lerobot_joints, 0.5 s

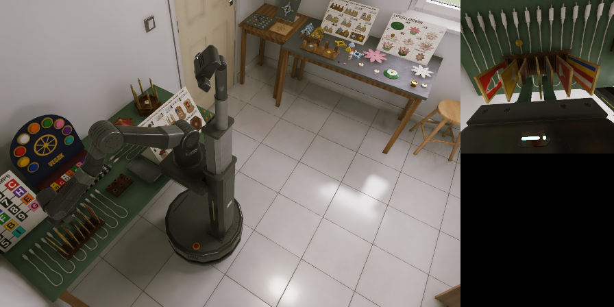R joints -77 60 57 0 63 77, 269 616 145, 0 0 -100, 0 -100 0, 20. Torso joints 506. Base. Camera -686 750 1469, 33 -53 -78, -84 -54 1
{"j1.pos": -76.9, "j2.pos": 60.5, "j3.pos": 57.1, "j4.pos": 0.0, "j5.pos": 62.5, "j6.pos": 77.1, "grip.pos": 18, "t1.pos": 505.6, "forward.pos": 0.0, "left.pos": 0.0, "turn_left.pos": 0.0}

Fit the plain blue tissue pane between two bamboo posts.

{"j1.pos": -77.0, "j2.pos": 59.3, "j3.pos": 57.0, "j4.pos": 0.0, "j5.pos": 63.8, "j6.pos": 77.1, "grip.pos": 0, "t1.pos": 505.8, "forward.pos": 0.1, "left.pos": 0.0, "turn_left.pos": 0.0}
